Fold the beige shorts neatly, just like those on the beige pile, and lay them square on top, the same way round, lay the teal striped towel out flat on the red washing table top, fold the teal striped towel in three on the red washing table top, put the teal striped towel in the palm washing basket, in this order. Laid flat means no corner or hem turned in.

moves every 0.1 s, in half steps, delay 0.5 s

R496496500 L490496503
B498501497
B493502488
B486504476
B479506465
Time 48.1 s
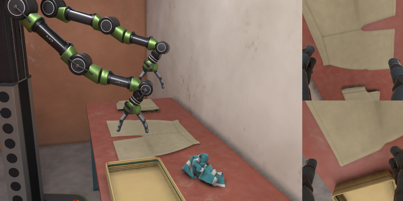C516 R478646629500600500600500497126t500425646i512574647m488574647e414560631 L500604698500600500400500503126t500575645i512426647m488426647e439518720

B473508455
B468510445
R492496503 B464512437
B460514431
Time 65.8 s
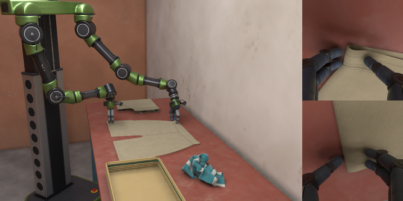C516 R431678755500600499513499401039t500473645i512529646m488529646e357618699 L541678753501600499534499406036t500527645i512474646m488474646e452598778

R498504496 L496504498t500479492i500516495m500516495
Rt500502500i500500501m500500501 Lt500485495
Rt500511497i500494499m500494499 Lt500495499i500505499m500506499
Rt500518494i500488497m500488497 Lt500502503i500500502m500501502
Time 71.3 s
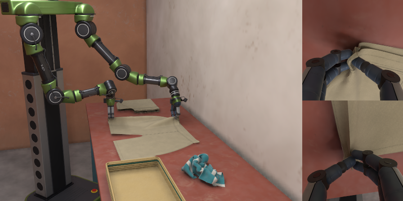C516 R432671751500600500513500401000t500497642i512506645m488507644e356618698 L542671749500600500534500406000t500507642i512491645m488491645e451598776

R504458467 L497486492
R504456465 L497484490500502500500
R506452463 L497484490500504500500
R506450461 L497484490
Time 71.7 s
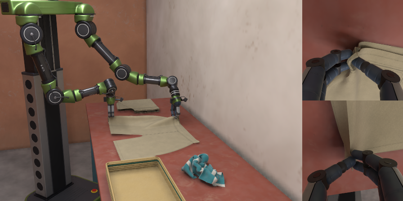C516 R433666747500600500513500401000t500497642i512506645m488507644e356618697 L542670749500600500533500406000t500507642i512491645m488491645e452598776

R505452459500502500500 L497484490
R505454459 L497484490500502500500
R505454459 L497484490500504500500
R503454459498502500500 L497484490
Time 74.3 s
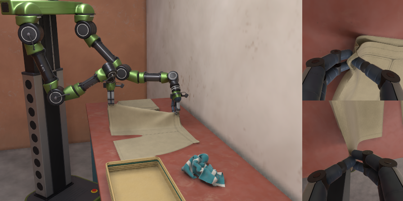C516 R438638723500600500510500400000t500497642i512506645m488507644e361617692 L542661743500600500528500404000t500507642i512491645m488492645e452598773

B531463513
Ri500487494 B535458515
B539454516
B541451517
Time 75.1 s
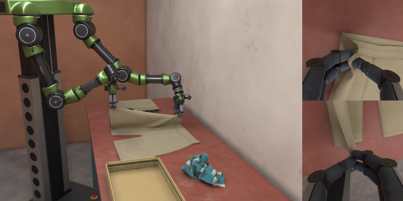C516 R444638699500600500515500401000t500497642i512506645m488507644e371617661 L547661725500600500533500406000t500507642i512491645m488492645e456598748

B539454517
B536457515
B532462513
B527468511
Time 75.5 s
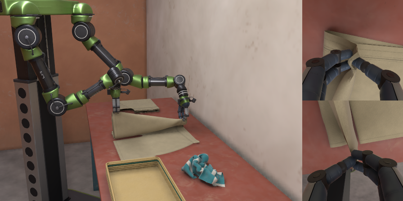C516 R452638676500600500521500402000t500497642i512506645m488507644e381617634 L554661707500600500538500408000t500506642i512491645m488492645e461598725

B521475509
B515482507
L496498504 B509489504
hold
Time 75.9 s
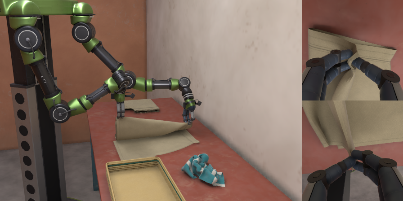C516 R460638655500600500526500403000t500497642i512506645m488507644e391617611 L560661692500600500543500410000t500506642i512491645m488492645e466598706

hold
hold
hold
hold
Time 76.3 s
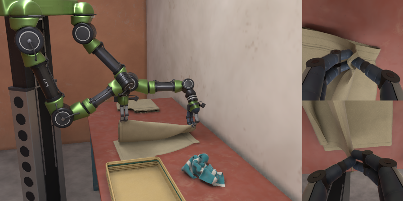C516 R464638645500600500528500404000t500497642i512506645m488507644e395617602 L563661684500600500545500411000t500506642i512491645m488492645e469598699

hold
hold
hold
hold
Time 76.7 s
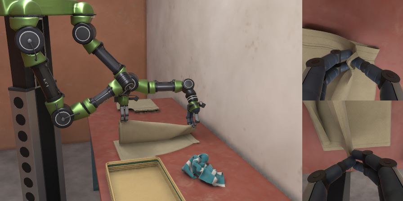C516 R464638646500600500528500404000t500497642i512506645m488507644e395617601 L563661685500600500545500411000t500506642i512491645m488492645e469598698

hold
hold
hold
hold
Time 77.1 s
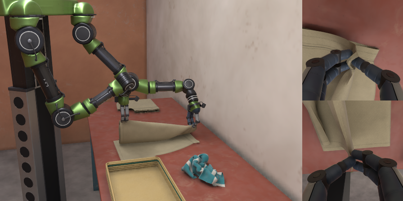C516 R465638645500600500528500404000t500497642i512506645m488507644e395617601 L564661684500600500545500411000t500506642i512491645m488492645e469598698

hold
hold
hold
R498506486502500500500 L498498496504500500500
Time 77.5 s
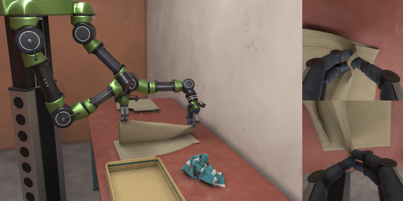C516 R465638645500600500528500404000t500497642i512506645m488507644e395617601 L564661684500600500545500411000t500506642i512491645m488492645e469598698

R503514472506500501500 L497498492506500499500
R505524455510500503500 L499500488510502499500
R506530445512500503500 L498502486512502499500
R505536441512500503500 L500504484516502498500
R507542439514500502500 L500508482516502498500
R507550437514498502500 L500512482518502498500
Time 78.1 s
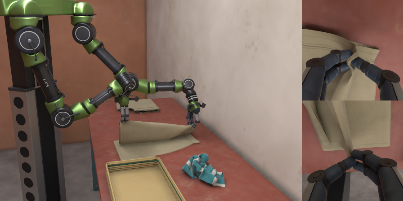C516 R465639643499600501528501404000t500497642i512506645m488507644e395618600 L564661684500600502545502411000t500506642i512491645m488492645e469598697

R507556439517498504500 L498514480518502498500
R506560443517500504500 L498518480518502500500
R504564447517500504500 L498520480518504500500
R503566451517500504500 L498522482518504500500
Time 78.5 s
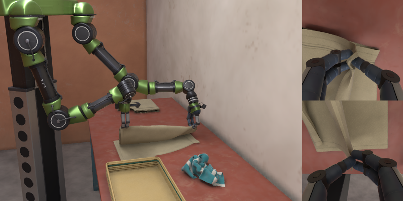C516 R466644635498600508528508404000t500497642i512506645m488507645e393618597 L564662682500600509544508411000t500506642i512491645m488492645e469598695

R503566457517500504500 L496526482518504500500
R502564464514500502500m500486494 L496528484516502500500
R502560468512500503500 L496528486514502500500
R501554474510500501500 L497526488512502501500
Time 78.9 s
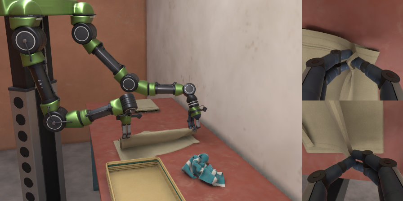C516 R468655624495598519528519406000t500497642i512506645m488507645e391619593 L564666679501598520543517411000t500506642i512491645m488492645e470597691

R500544482508500501500i500486493 L497520490510502499500
R499526490 L495510494
L496504498
R498500498500500500500
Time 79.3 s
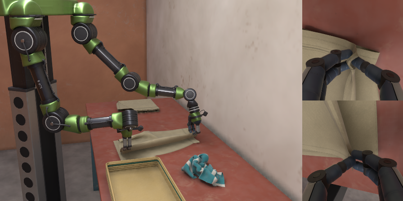C516 R469667617492596528528529409000t500497642i512506645m488507645e392619591 L564671676501595530541527413000t500506642i512491645m488492645e472595687

hold
hold
Ri500487494 Lt500486493
R498500498t500508496i500492496m500492496 Lt500491496i500509496m500509496
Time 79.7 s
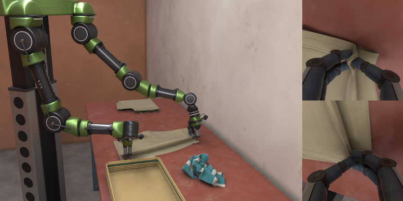C516 R470674614491594533527534410000t500496642i512506645m488506645e393618589 L564674675501594535540532414000t500506642i512491645m488492645e473593684

Rt500497501i500502500m500501500 L498496498t500501501i500501500m500500499
Rt500489503i500508501m500508501 Lt500509504i500494502m500494502
Rt500487504i500510502m500509502 Lt500510504i500493502m500493502
Rt500488504m500509502 Lt500510503i500493502m500493502
Rt500495502i500504501m500504501 Lt500504501i500497501m500497501
Rt500499500m500501500 Lt500501500m500499500
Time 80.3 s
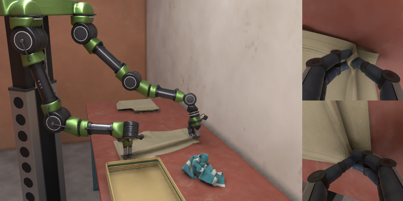C516 R470674614491594533527534410000t500496642i512506645m488507645e394618589 L564675675501594535540532414000t500507642i512491645m488491645e473593684

Rt500498499i500503500m500503500 Lt500502500i500497500m500497500
hold
R498498498
Rt500499500m500501500 L498498498i500499500
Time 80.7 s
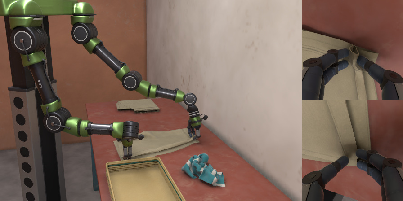C516 R470674614491594533527534410014t500483646i512515647m488515647e394618589 L564674675501594535540532414015t500517646i512485647m488485647e474593684

Rt500497500i500503500m500503500 Lt500503500i500497500m500497500
Ri500503500
R498500498
hold
Rt500496500i500504500m500504500 Lt500503500i500497500m500497500
Rm500503500 Lt500503500i500497500m500497500
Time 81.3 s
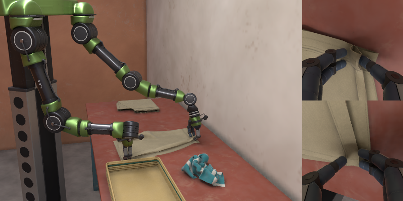C516 R470674614491594533527534410020t500481645i512518647m488518647e394618589 L564675674501594535540532414020t500519646i512482647m488482647e474592684

L498498498
hold
hold
hold
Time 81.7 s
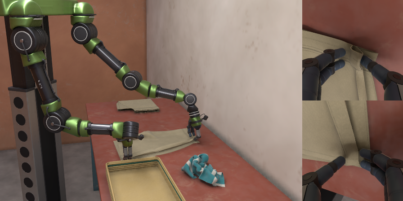C516 R470674614491594533527534410025t500478645i512521647m488521647e394618589 L564675674501594535540532414025t500522646i512479647m488479647e474592684

Rt500497500i500503500m500503500 Lt500503500i500497500m500497500
Lt500504500
R498500498m500503500 L496496498
hold
hold
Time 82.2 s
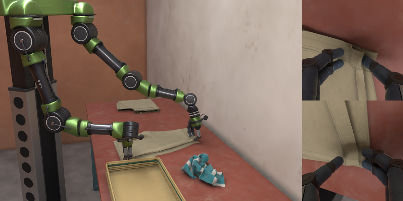C516 R470674614491594533527534410032t500475645i512524647m488524647e394618589 L564675674501594535540532414031t500524646i512476647m488476647e474592684

hold
Rt500499500i500501500m500501500 Lt500501500i500498500m500498500
hold
L498498498
hold
R498496498 L498496498
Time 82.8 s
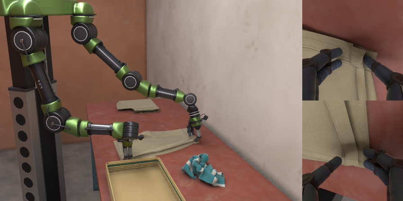C516 R470674614491594533527534410039t500471645i512527647m488527647e394618589 L564674674501594535540532414039t500529646i512472647m488472647e474592684

R500488496 L497486494
R499476494 L497474490
R501468492 L497466488
R501466490 L496464486
R501466490 L494464487
R503466492 L496464486
R503464492 L496462486
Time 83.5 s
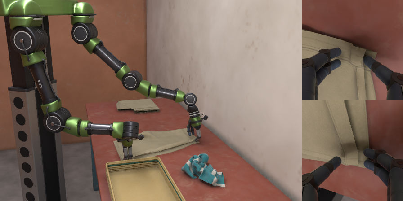C516 R470674613491594533527534410040t500471645i512528647m488527647e394618589 L564674674501594535540532414040t500529646i512472647m488472647e474592684

R503464492 L498462486
R503468494 L496464486
R500480496 L496466486
R500490498 L497476490
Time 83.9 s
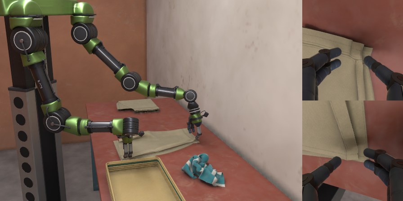C516 R470667612492594533527534410040t500471645i512528647m488528647e394618589 L564667671502594535540532414040t500529646i512472647m488472647e472594683

R498496500500502500500 L498486496
hold
hold
hold
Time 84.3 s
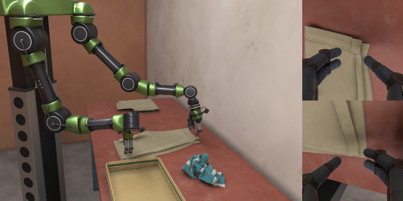C516 R471662610491594533527534410040t500471645i512528647m488528647e395618588 L564662669502594535540532414040t500529646i512472647m488472647e471594682

hold
R502502504498498498500t500496500i500504500m500504500 L490502497498498500500t500501499i500499499m500499499
R507504509494496497500t500495500i500505500m500506500 L481504494494494501500
R512506517489496495500 L473508491488492499500t500501500
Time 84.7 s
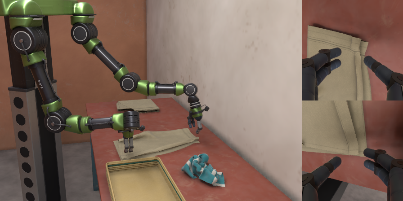C516 R471661610492594533527534410040t500471645i512528647m488528647e395618588 L564659668501594535540532414040t500529646i512472647m488472647e471594682

R514508521485494496500 L469512489486490500500
R515510524483494494500 L462514488482488498500
R517512528483494494500 L460516486482486498500
R519514528481494494500 L456516487480486498500
R521514530481492494500 L456516485480486498500
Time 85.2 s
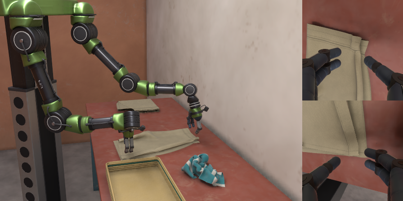C516 R472661611492594532528533410045t500468645i512530647m488530647e395618589 L563659667501594534541531414041t500529645i512471646m488472647e470595682

R521514530481492492500 L456518487480486498500
R519512528481492492500 L456518487480486498500
R519512526483494494500 L458516487482488498500
R517510524485494494500 L462514488482490498500
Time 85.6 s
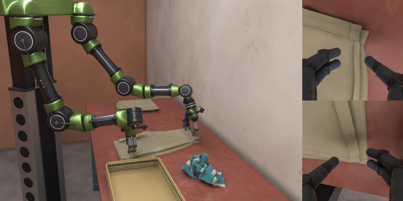C516 R475664616494598521533522408049t500466645i512532647m488533647e398617591 L556663664499597523549520415042t500530646i512471646m488471646e461603685

R514508521487496495500 L469510489486490500500
R510508515490496497500 L475508491488492499500
R505504509494498497500 L483504494
L492502497496498500500
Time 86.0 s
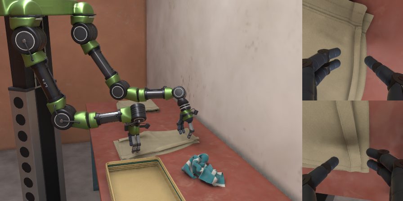C516 R479666620497599510537510408050t500466645i512532647m488533647e401616594 L549666662499599511555510417042t500530646i512471646m488471646e455608687

hold
R498498498500500500500
hold
hold
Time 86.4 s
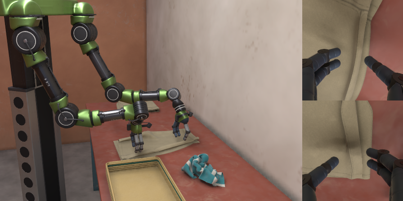C516 R482668624499600501540501408050t500466645i512532647m488533647e404615596 L543668660499600502561502420042t500530646i512471646m488471646e448612688

hold
hold
hold
L498500500
hold
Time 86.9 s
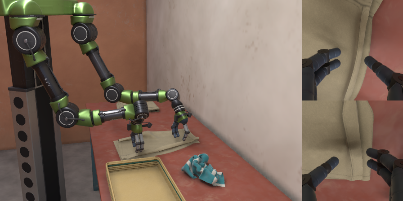C516 R483669624500600500541500409050t500466645i512532647m488533647e404615596 L543669659499600500561501421042t500530646i512471646m488471646e447612689

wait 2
R498504500 L498502498
R498508500 L498506498
R498514500 L498512498
R498518498 L500516498
R498520498 L500518498
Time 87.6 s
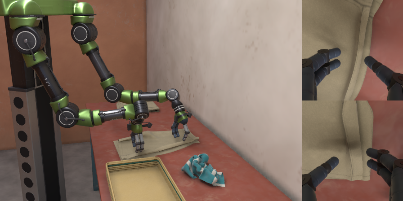C516 R483669624500600500541500409050t500466645i512532647m488533647e404615596 L543669660499600500561501421042t500530646i512471646m488471646e447612689

R498522498 L500518500
R498522500 L498518500
R498520500 L498518500
R498516500 L498516498
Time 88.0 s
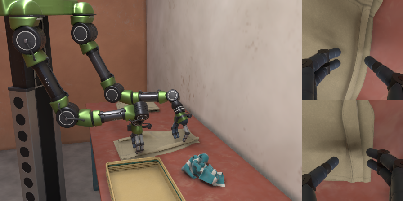C516 R483671624500600500541500409050t500466645i512532647m488533647e404615597 L543671659499600500561501421042t500530646i512471646m488471646e447612689

R498512498 L500512498
R498508498 L500506498
hold
hold
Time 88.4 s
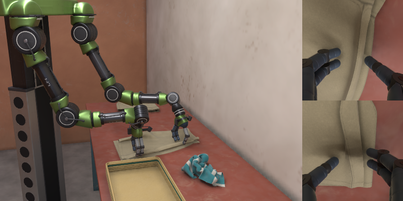C516 R483675624500600500540500409050t500466645i512532647m488533647e404615597 L543675659499600500561501421042t500530646i512471646m488471646e448612689

hold
Rt500503499i500497499m500497499 Lt500497499i500501500m500501500
R498500500t500508499i500493499m500493499 L498500500t500491498i500506499m500506499
Rt500513497i500489498m500489498 Lt500497499i500501500m500501500
